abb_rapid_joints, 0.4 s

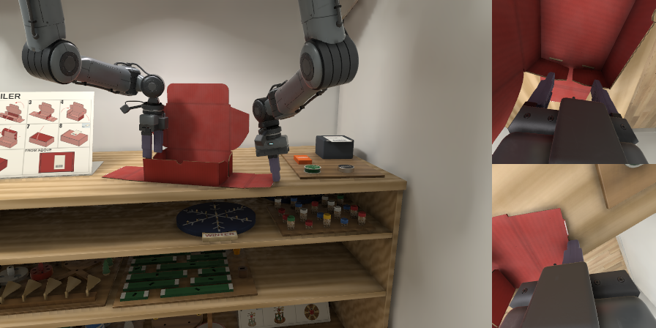R joints -10 14 -12 88 -19 -79 48, 331 -266 20, -4 -15 -99, -26 -95 16, 0. L joints 13 7 -22 76 -62 -82 -20, 426 126 82, 2 7 -100, -98 21 -1, 72. Torso joints 756. Base. Camera -718 -128 324, 97 -4 -24, -4 -100 0
T_ROB_R: MoveAbsJ [-9.9,14.0,-12.4,88.4,-19.1,-79.3,48.1], vmax, fine, tool0;
T_ROB_R: g_MoveTo 0.0;
T_ROB_L: MoveAbsJ [13.0,7.2,-22.3,76.4,-62.3,-81.7,-19.9], vmax, fine, tool0;
T_ROB_L: g_MoveTo 72.5;
Set_torso [756.3];
Set_base [0.0,0.0,0.0];

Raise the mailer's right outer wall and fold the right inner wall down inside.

T_ROB_R: MoveAbsJ [-13.7,1.5,3.2,97.6,-28.6,-83.1,40.5], vmax, fine, tool0;
T_ROB_L: MoveAbsJ [13.1,8.1,-23.7,75.6,-61.1,-80.1,-20.1], vmax, fine, tool0;
T_ROB_L: g_MoveTo 73.7;
Set_torso [755.5];
Set_base [0.1,0.0,0.0];
